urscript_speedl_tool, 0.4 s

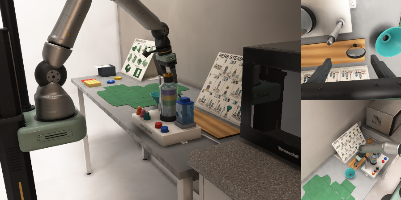R 76 312 1409, 17 98 7, -40 0 92, 86. Base. Camera 491, -1 28 96, 100 4 0

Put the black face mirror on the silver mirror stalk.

speedl(in_tool([-0.082, 0.038, 0.124, 0.00, 0.40, 0.03]), a=5)
rq_move(56)
set_base([0.000, 0.000, 0.000])
